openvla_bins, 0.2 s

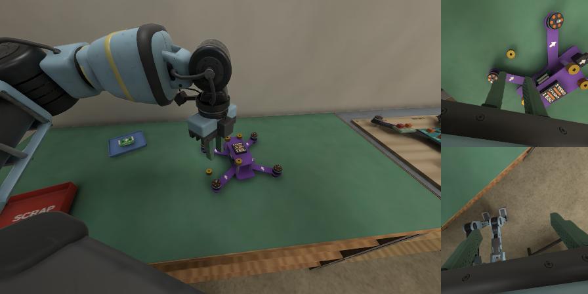R 394 113 137, 0 72 69, 95 22 -24, 110. L -15 12 396, 0 73 69, 65 -52 55, 27. Base. Head 19 44. Camera 382, 0 -72 -69

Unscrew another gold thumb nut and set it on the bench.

128 128 128 128 128 128 255 138 128 126 128 185 183 64 128 128 128 128 128
